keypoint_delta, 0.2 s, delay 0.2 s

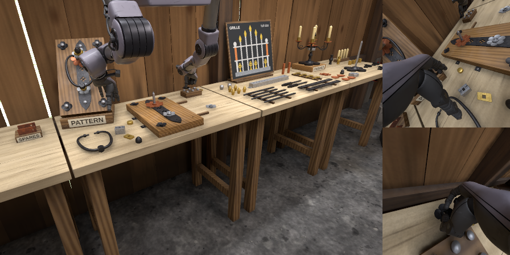R -46 475 1629, -25 97 5, 23 0 97, 4, tips 16 32 108, 22 57 110, 5 44 70, -11 40 61, -27 38 56. L -345 349 993, 0 100 0, 5 0 -100, 96, tips 15 12 123, 26 -105 124, 5 -106 125, -16 -106 122, -40 -102 103. Base. Camera 1323, -1 43 90, 100 3 0

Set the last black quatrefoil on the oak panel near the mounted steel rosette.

R500452501500499504498499495t501507497i500494496m500500496r500500497l500501497 L500500500 B500500500
